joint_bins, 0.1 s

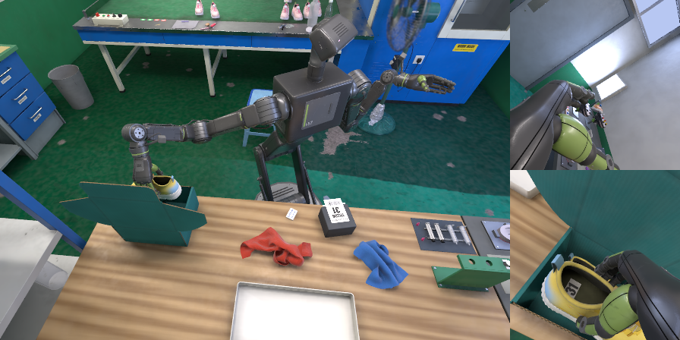R joints -45 48 102 79 73 -105 -25, 63 -700 214, -2 24 -97, 87 -47 -13, 57, tips 16 10 124, 21 82 125, 4 82 126, -13 84 122, -27 80 109. L joints -11 14 95 143 77 -66 74, 219 507 410, 97 -21 15, -20 -98 -4, 96, tips 15 12 123, 21 -106 124, 4 -106 125, -13 -107 122, -28 -104 102. Torso joints 461. Base. Camera 776 -607 1045, -58 26 -77, 42 91 0

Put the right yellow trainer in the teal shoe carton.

130 126 124 128 127 131 127 112 128 128 128 128 128 128 128 128 128 128 128 128 128 128 128 128 128 128 128 128 128 128 255 128 128 128 128 128 128 128 128 128 128 128 128 128 128 128 128 128 128 128
